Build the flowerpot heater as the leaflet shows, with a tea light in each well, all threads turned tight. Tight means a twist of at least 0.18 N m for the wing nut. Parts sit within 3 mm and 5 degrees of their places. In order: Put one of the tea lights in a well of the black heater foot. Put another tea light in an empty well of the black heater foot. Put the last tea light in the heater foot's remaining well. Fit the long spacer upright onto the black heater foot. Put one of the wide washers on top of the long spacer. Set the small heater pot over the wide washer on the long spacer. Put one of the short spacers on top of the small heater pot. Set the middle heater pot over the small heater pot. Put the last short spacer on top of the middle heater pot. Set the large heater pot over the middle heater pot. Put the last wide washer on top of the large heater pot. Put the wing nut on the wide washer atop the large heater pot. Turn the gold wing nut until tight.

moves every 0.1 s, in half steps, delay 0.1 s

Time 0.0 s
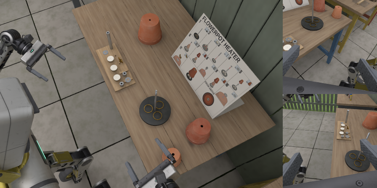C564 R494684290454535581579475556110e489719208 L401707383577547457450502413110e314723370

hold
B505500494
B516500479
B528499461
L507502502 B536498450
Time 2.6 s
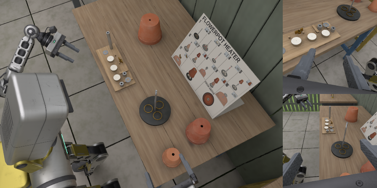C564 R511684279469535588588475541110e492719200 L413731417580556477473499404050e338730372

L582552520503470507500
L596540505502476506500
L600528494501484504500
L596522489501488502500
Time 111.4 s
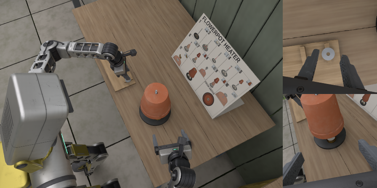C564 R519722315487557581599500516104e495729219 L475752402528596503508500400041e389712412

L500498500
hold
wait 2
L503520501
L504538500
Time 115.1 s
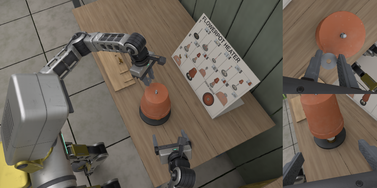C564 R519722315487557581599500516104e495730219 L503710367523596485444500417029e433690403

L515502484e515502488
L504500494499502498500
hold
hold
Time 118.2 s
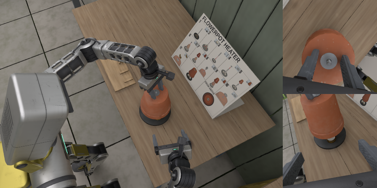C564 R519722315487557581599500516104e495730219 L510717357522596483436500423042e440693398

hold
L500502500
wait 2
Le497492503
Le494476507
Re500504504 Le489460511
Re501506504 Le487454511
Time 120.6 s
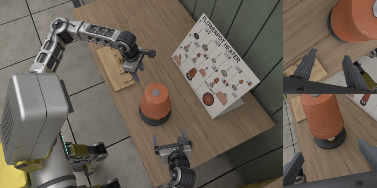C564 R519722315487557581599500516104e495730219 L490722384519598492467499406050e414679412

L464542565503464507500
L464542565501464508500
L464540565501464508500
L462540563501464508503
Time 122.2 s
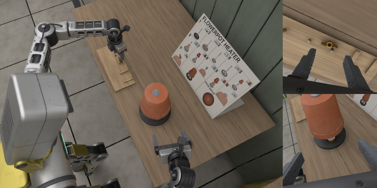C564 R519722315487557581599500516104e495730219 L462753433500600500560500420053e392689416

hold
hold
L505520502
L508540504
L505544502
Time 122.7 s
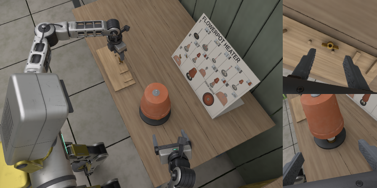C564 R519722315487557581599500516104e495730219 L462755433500600500560500420053e393689416

L503536501
L500532500
L500528500500502500500
L501516502
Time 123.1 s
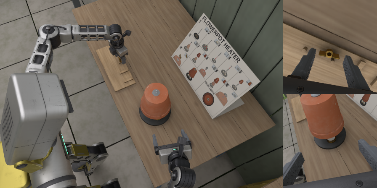C564 R519722315487557581599500516104e495730219 L463763434500600500560500420053e395692416

L501506502
hold
hold
L499500498500500500475
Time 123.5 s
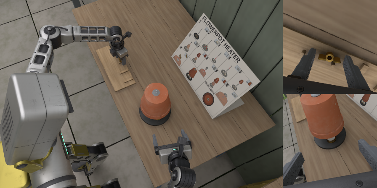C564 R519722315487557581599500516104e495730219 L463765434500600500559500419053e395692416

hold
L500500500
hold
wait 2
L500476500
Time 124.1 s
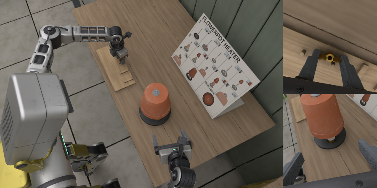C564 R519722315487557581599500516104e495730219 L463766434500600500559500420039e395692416

L501452497
L508440486
L517440470
L527438453500498500500e513478501
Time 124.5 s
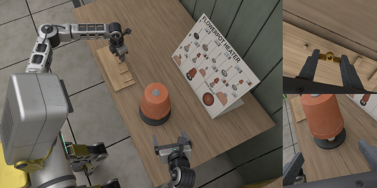C564 R519722315487557581599500516104e495730219 L464757432500600500559500419039e394690416

L536438435e525474497
L539438428
L539440428
L540440429
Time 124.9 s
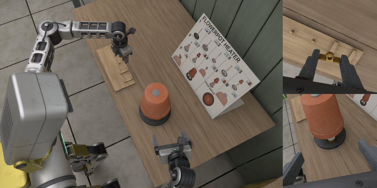C564 R519722315486557581599500516104e495730219 L471743419500600501560500420039e398685416

L540440429
L542440429498498501500
L542438429
L540440429
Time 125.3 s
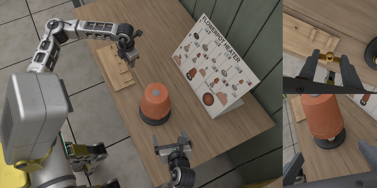C564 R519722315487557581599500516104e495730219 L479730404500600500561500420039e408681414

L539440428e554468478
L541444427e556464473
L542448424
L543454422500498500500
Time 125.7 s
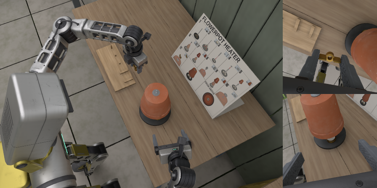C564 R519722315487557581599500516104e495730219 L488717388500600500561500421039e420674409

L546464418
L547480416
L544492419
L534500438
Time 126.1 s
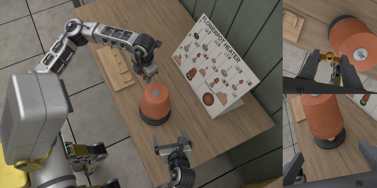C564 R519722315487557581599500516104e495730219 L498709370500600500562500421039e435669400

L523502459
L512502481
hold
hold
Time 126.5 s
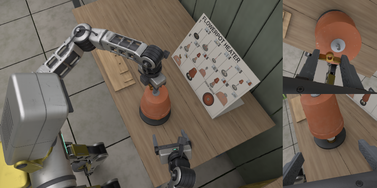C564 R519722315487557581599500516104e495730219 L504709359500600500562500421039e442668393

hold
hold
L516500496
L530502495
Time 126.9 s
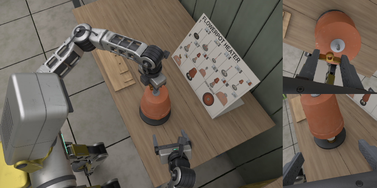C564 R519722315487557581599500516104e495730219 L504709360500600500562500421039e442668393

L526506495
L512508498
L504506500
hold
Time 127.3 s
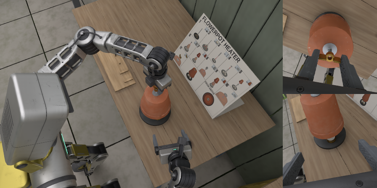C564 R519722315487557581599500516104e495730219 L509710359500600500561500421039e445669390

hold
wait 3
L499502498
L499506498
L500508500
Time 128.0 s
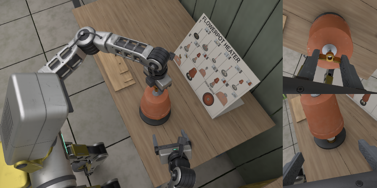C564 R519722315487557581599500516104e495730219 L509710358500600500562500421039e445669390

L501510502
L500512500
L500510500
L500508500
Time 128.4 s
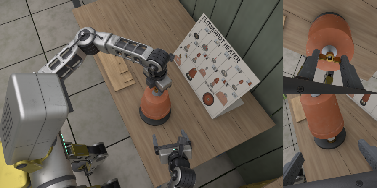C564 R519722315487557581599500516104e495730219 L509713359500600500562500421039e445670390

L500508500
L500510500
L500510500
L500500500
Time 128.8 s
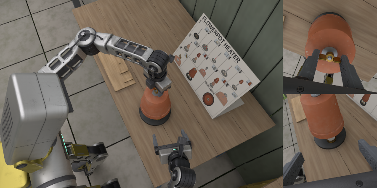C564 R519722315487557581599500516104e495730219 L509715359500600500562500421039e445671391

hold
hold
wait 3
L499500498500546500500
L499500498500592500500
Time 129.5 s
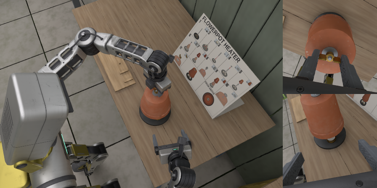C564 R519722315487557581599500516104e495730219 L509715359500600500558500418039e445671391

L501500497500608500500
L501500497500602500511
L499500498500564500500
L499500498500522500500
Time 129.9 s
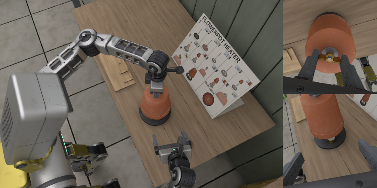C564 R519722315487557581599500516104e495730219 L509715358500600500487500401050e445672391

hold
L498500501
L482496504500500500500
L467490510
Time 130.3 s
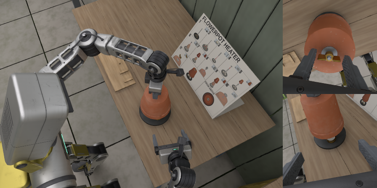C564 R519722315487557581599500516104e495730219 L508715358500600500483500401050e445673391

L475492535500502500500
L493498554
L507502553500502500500
L516500537
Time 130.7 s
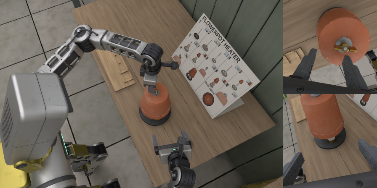C564 R519722315487557581599500516104e495730219 L504713367500600500482500402050e440673396

L529500519
L540500504500502500500
L545500494
L541500485
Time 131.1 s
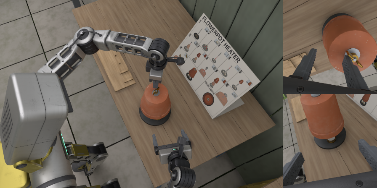C564 R519722315487557581599500516104e495730219 L511713370500600500480500402050e443673394

L528502472500502500500
L511500466
L496500465
L485500467499502498500
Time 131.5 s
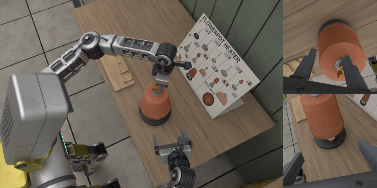C564 R519722315487557581599500516104e495730219 L515713365499600500479500402049e448673387

L471500479
L459500494500502500500
L456500508
L461500517
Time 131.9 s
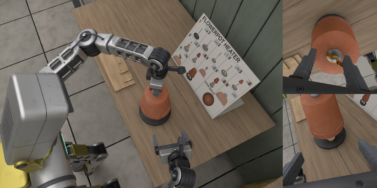C564 R519722315487557581599500516104e495730219 L509714361500600500478500402050e446673391

L476500526500502500500
L492500535
L505500537
L516500532501502502500
